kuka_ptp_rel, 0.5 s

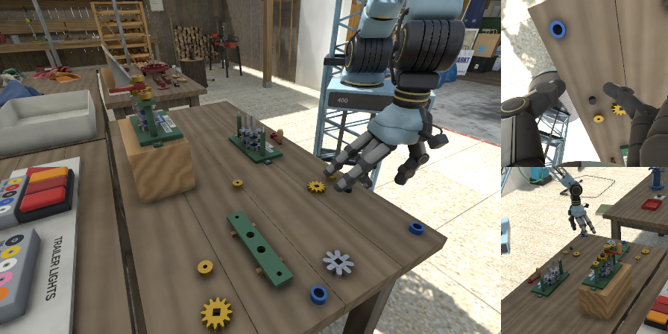R joints -14 25 -8 119 5 37 64, 611 72 100, -1 -1 -100, 48 -88 0, 57, tips 0 -41 176, 30 125 157, 0 39 178, -30 124 157. Torso joints 451. Base. Camera 1179 -36 436, -79 -31 -52, -36 93 -2

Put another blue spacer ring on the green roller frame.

PTP_REL {A1 -4.16, A2 6.92, A3 2.27, A4 -7.14, A5 -0.66, A6 0.11, A7 7.06}
GRIP(58.1)
